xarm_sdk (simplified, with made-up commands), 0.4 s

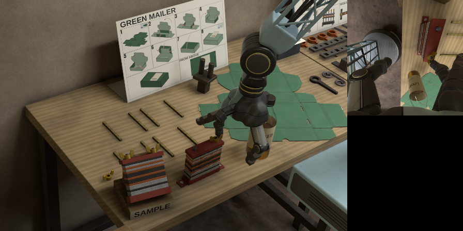R 343 241 132, 1 1 -100, 100 1 1, 100, tips 0 -47 175, 30 124 157, 0 76 175, -30 125 157. Base. Camera -397 1069 1030, 62 -51 -60, -58 -81 8
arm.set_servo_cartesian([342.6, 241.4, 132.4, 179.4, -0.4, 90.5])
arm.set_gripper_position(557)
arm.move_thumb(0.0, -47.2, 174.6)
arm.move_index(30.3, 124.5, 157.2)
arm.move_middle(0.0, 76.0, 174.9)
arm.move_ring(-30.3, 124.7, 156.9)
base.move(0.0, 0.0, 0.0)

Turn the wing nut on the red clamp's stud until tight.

arm.set_servo_cartesian([333.0, 240.8, 132.1, 179.8, -0.1, 90.7])
arm.set_gripper_position(460)
arm.move_thumb(0.0, -47.8, 174.7)
arm.move_index(30.3, 124.5, 157.4)
arm.move_middle(0.0, 4.6, 164.6)
arm.move_ring(-30.3, 124.6, 157.0)
base.move(-0.1, 0.0, 0.0)
